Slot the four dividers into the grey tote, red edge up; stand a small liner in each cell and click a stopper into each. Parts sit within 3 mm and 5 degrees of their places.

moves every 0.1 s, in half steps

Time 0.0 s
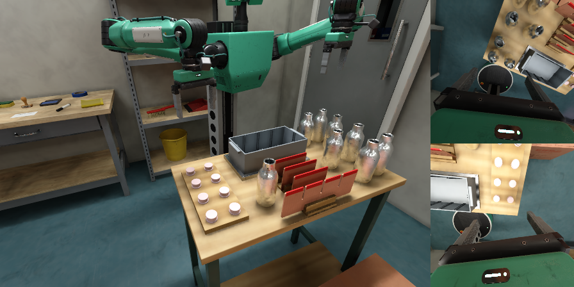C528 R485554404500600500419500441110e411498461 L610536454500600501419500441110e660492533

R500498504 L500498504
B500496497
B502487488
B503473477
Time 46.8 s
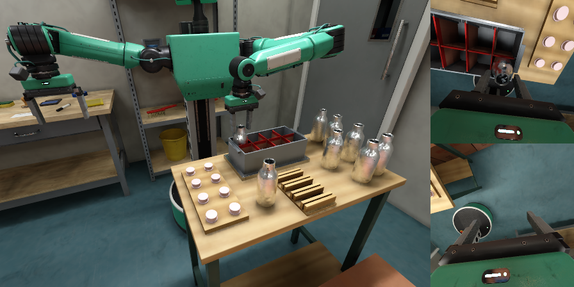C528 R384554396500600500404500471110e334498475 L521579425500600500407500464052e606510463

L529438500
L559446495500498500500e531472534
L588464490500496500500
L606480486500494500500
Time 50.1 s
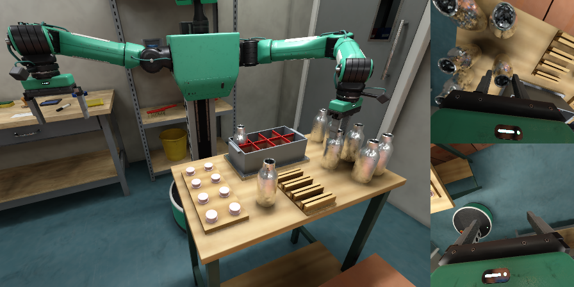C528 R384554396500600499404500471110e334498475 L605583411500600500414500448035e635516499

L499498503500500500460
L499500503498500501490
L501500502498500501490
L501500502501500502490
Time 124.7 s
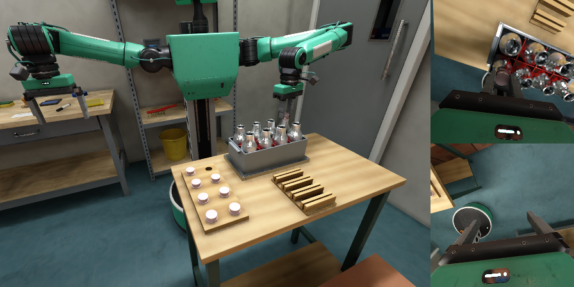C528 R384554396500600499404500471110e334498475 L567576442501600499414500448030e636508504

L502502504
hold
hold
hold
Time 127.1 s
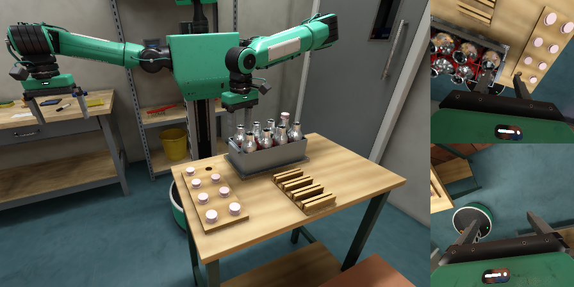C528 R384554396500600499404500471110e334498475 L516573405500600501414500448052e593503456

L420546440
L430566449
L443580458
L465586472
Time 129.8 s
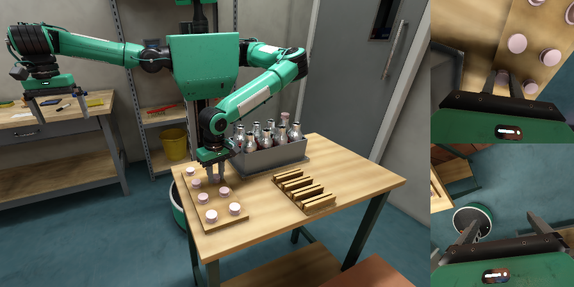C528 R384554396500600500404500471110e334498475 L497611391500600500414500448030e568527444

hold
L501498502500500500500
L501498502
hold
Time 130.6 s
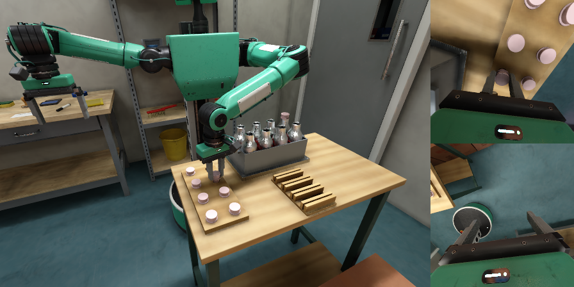C528 R384554396500600500404500471110e334498475 L497606391500600500414500448030e569525444

L502414504
L504398505
L512394508
L526396514
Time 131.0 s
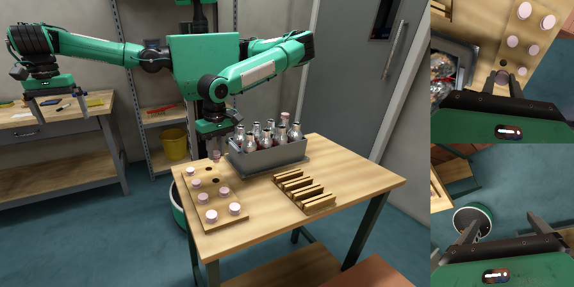C528 R384554396500600500404500471110e334498475 L499585391500600500414500448030e572514446

L544404524
L562422533e558448530
L578440539e570460536
L589460545e579474543
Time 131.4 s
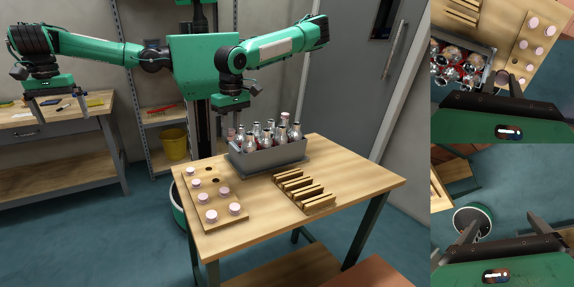C528 R384554396500600500404500471110e334498475 L512570398500600500414500449030e585503452

L595478549
L598490550
L597494548
L598496550
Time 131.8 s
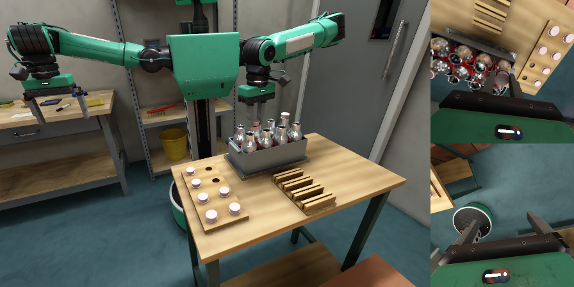C528 R384554396500600500404500471110e334498475 L533568408500600500414499449030e604501464

L598498550
L600498549e572502570
L598498550e567504573
L598498550e561504575
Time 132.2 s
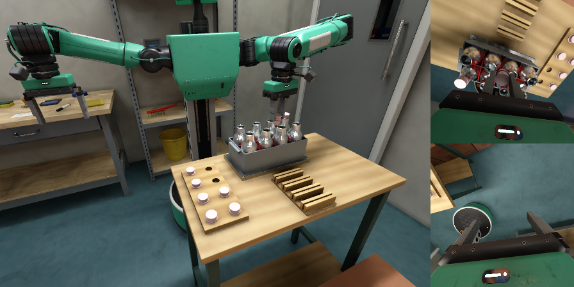C528 R384554396500600499404500471110e334498475 L554568418500600500414499449030e621502480

L595498549
L586496544
L572498537
L548498524
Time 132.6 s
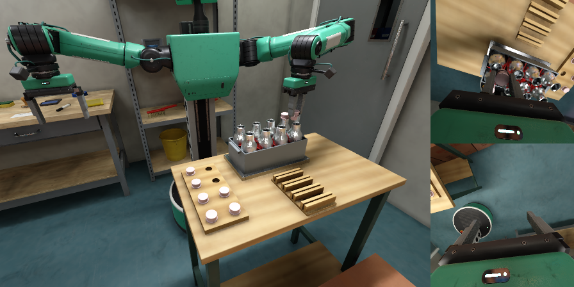C528 R384554396500600499404500471110e334498475 L571567426500600500414499449030e632504495

L529498515
L515498509
hold
hold
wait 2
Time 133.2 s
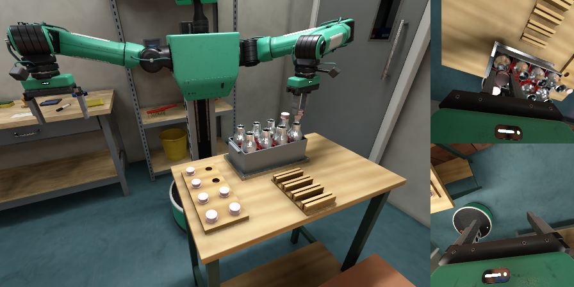C528 R384554396500600500404500471110e334498475 L574567427500600500414500449030e634505499

L501512502
L501524502
L501532502
L501534502e499510494
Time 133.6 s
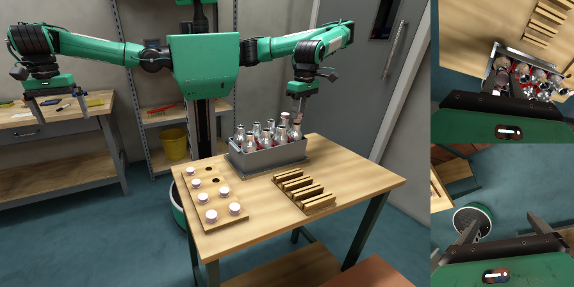C528 R384554396500600499404500471110e334498475 L574572427500600500414500449030e634507498

L499534503e500510496
L499530503e500510496
L501526502
L501528502
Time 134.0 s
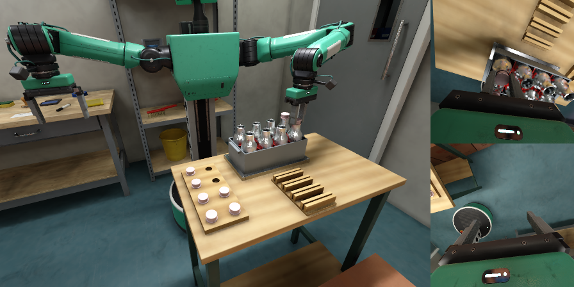C528 R384553396500600499404500471110e334498475 L574576427500600500414500449030e634508497

L503530501
L503528503
L503516503
L503506503
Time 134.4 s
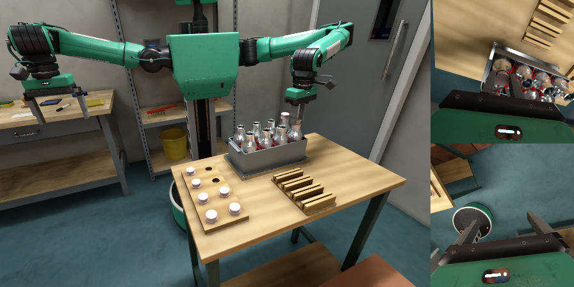C528 R384554396500600499404500471110e334498475 L574576427500600500414500448030e634508498

L502504504
hold
hold
hold
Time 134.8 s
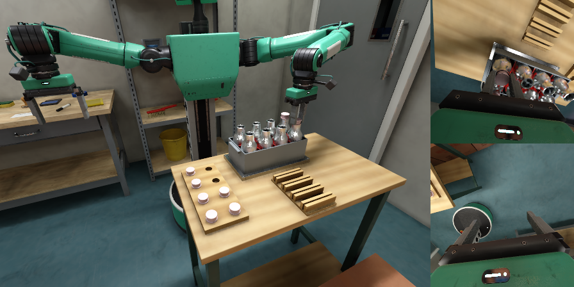C528 R384554396500600499404500471110e334498475 L574576427500600500414500449030e634508498

L501504502501500502522
hold
hold
hold
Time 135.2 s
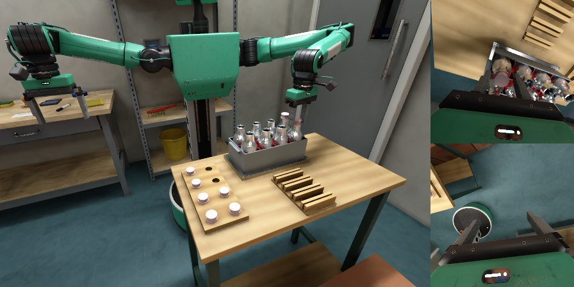C528 R384554396500600500404500471110e334498475 L574577427499600500414500449052e634509498

L502494504
L502482504
L500468500
L491448495
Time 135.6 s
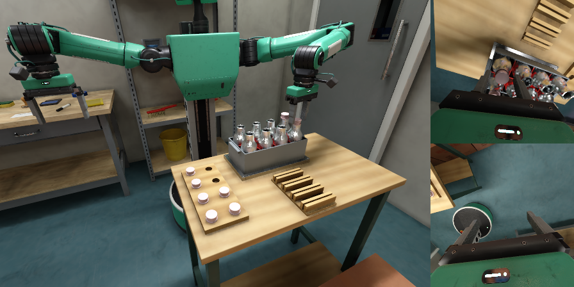C528 R384554396500600499404500471110e334498475 L574574427499600500414499449052e634507498

L478440486
L454458468e466472450
L435488451e453482427
L423514439e442496412
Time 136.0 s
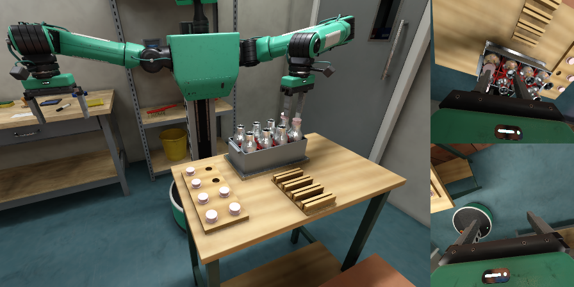C528 R384554396500600499404500471110e334498475 L565566420499600500414500449052e628502489

L420532438e437508410
L420544440
L420546442
L423546443
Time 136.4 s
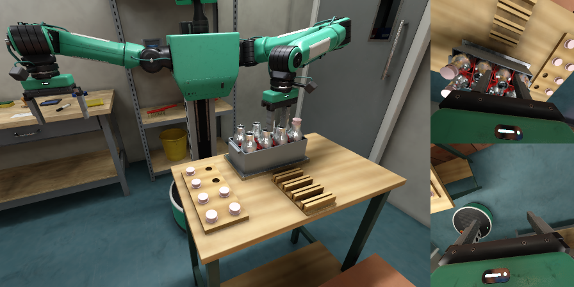C528 R384554396500600499404500471110e334498475 L547574407500600501414500448052e614505471

L423546443
L422548441497500499500
L422546441e416528437
L422546441e411530442
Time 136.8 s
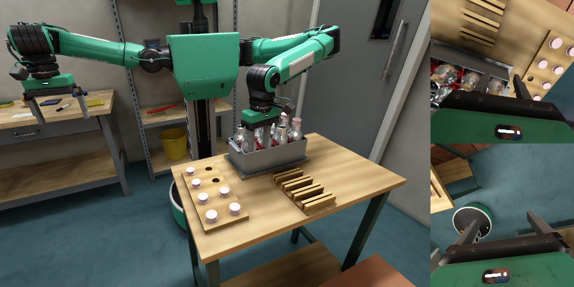C528 R384554396500600499404500471110e334498475 L530584394500600501414500448052e597511457

L424546440e407534446
L424548440
L425544442
L432540448
